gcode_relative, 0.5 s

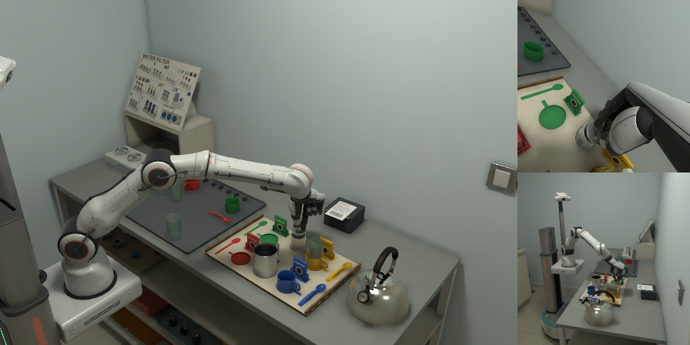R 661 -407 111, 0 1 -100, 94 35 0, 2, tips 21 50 176, 34 77 178, 9 70 177, -14 61 79, -31 59 72. Base. Camera -514 -1250 1113, 66 58 -48, 66 -75 -1

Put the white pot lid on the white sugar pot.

G91 G1 X3.0 Y3.7 Z-19.4 A0.0 B0.0 C0.0 S0.0
